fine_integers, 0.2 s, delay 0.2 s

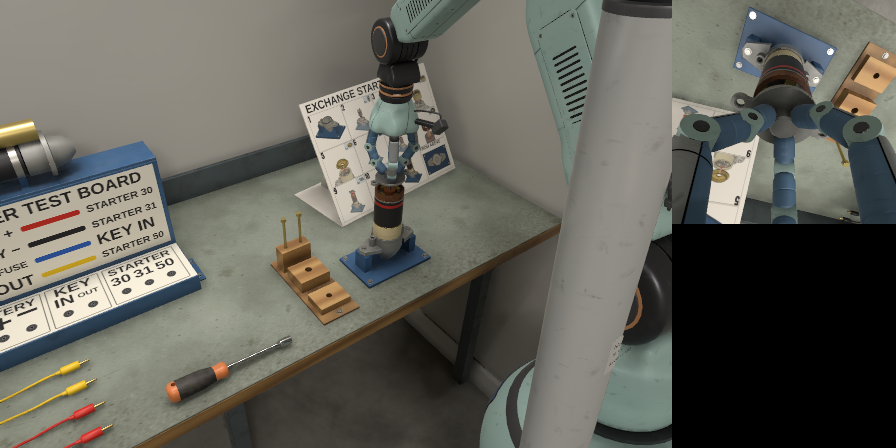R 497 -80 229, 1 0 -100, 13 99 0, 16, tips 0 -16 146, 13 7 146, -14 9 146. Base. Camera -173 501 744, 67 -45 -59, -56 -83 -1
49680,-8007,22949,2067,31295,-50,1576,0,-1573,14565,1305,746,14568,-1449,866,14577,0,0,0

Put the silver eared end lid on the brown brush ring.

49719,-8107,22177,1925,31222,-82,114,0,-129,13785,-518,-325,13464,428,-252,13384,10,14,0
